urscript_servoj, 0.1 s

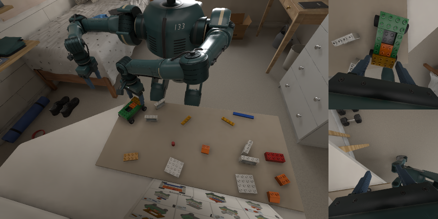R joints 128 94 -122 134 -88 96 123, 292 -360 130, 0 0 -100, -99 -14 0, 70. L joints 97 -7 -102 97 -85 76 85, 310 -119 76, 1 0 -100, -31 -95 0, 72. Torso joints 306. Base. Camera 744 225 653, -56 -25 -79, -32 95 -7
servoj([2.2267, 1.6401, -2.1371, 2.3390, -1.5430, 1.6669, 2.1381]) # right
rq_move(93) # right
servoj([1.6914, -0.1272, -1.7847, 1.6898, -1.4835, 1.3297, 1.4766]) # left
rq_move(88) # left
set_torso([0.306])
set_base([0.000, 0.000, 0.0000])

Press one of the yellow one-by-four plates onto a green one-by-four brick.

servoj([2.2265, 1.6384, -2.1372, 2.3394, -1.5427, 1.6664, 2.1399]) # right
servoj([1.7155, -0.0794, -1.7647, 1.7380, -1.4667, 1.3447, 1.4658]) # left
